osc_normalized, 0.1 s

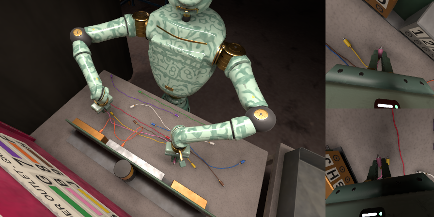R 461 -270 72, -2 -25 -97, -100 9 0, 12. L 499 229 63, 23 9 -97, 38 -92 0, 11. Base. Camera 692 236 842, -47 -23 -85, -50 86 4

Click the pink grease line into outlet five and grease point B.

[-0.037, 0.068, 0.014, 0.001, -0.002, 0.103, 1.00, 0.000, 0.018, 0.056, -0.001, 0.000, -0.034, 1.00, 0.000, 0.000, 0.000]
